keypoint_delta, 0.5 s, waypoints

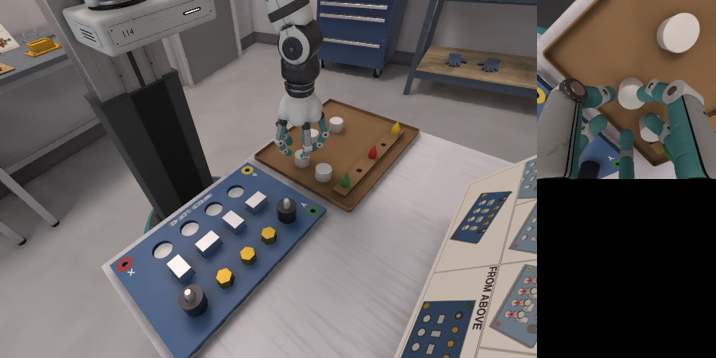R 43 443 548, -1 100 0, 74 0 -68, 50, tips 0 -34 146, 32 -11 147, 19 27 147, -19 27 146, -32 -10 147. Camera 513, -6 71 70, 100 8 0

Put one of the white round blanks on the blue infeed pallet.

R506511507498500504506500500t500499500i500500500m500500500r500501500l500500500
